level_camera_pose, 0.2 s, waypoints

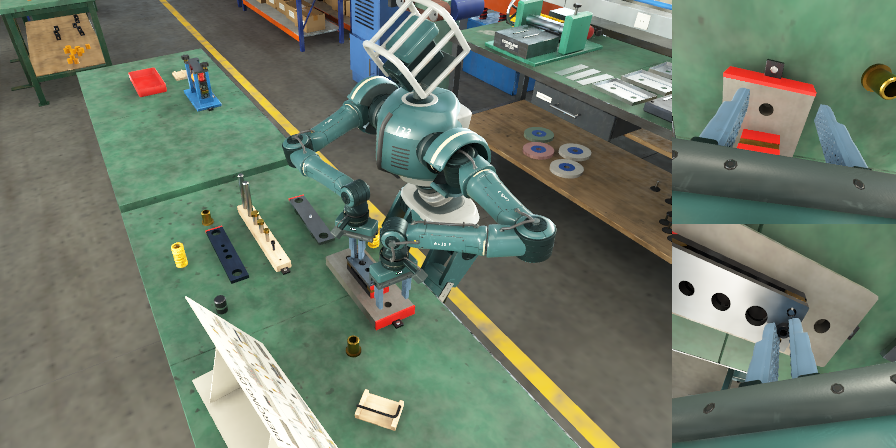R 24 981 1148, 1 100 1, -90 1 43, 12. L 106 967 953, 0 100 0, -89 -1 -46, 66. Base. Camera 1067, -2 61 80, 100 4 0
R506745537501600501410501543012 L526742488500600500411499454066 B500500500

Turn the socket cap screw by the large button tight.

R505745537501600501440500580000
